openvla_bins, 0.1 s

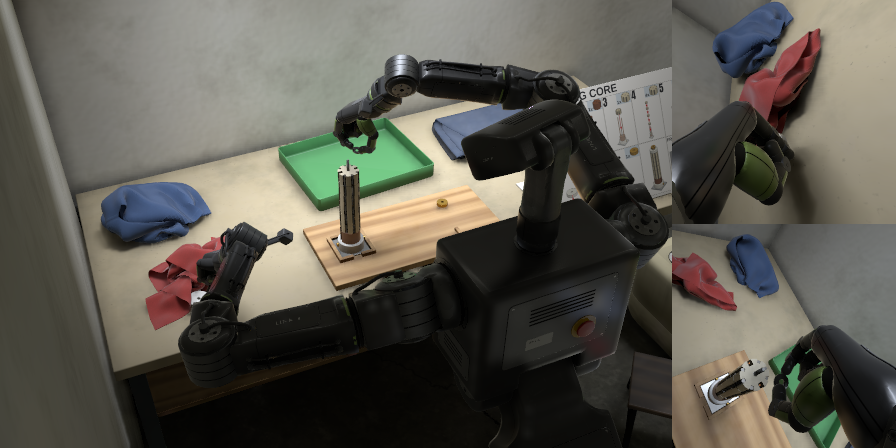R 41 -156 1682, 5 79 62, -83 -32 47, 7, tips 18 28 110, 19 56 108, 7 45 63, -10 43 56, -22 42 51. L -236 145 1679, -10 84 54, 57 49 -66, 0, tips 21 -44 80, 17 -48 124, 6 -44 74, -10 -40 66, -23 -39 59. Base. Camera 1180, -4 -79 -62

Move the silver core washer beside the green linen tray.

128 128 128 128 128 128 0 128 128 128 128 129 129 128 128 128 128 128 128 128 128 128 119 123 126 130 130 125 0 128 128 128 128 128 128 128 128 128 128 128 128 128 128 128 128 128 128
